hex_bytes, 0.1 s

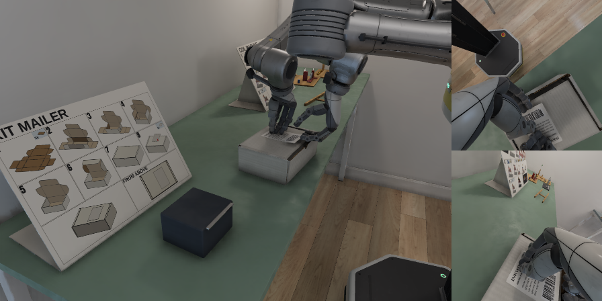R 150 407 969, -20 98 -6, 56 17 82, 0, tips 18 45 134, 24 54 135, 6 52 134, -11 54 131. L 225 385 908, -71 59 38, -52 -81 29, 24, tips 15 -30 134, 25 -71 135, 7 -71 135, -11 -71 131. Base. Camera 1282, 0 45 89, 100 0 0

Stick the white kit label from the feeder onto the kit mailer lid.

800800800800800800FFF8008008008008008008008008008008008008037F17F680580C7DDC43800800800800800800800800800800800800800800800
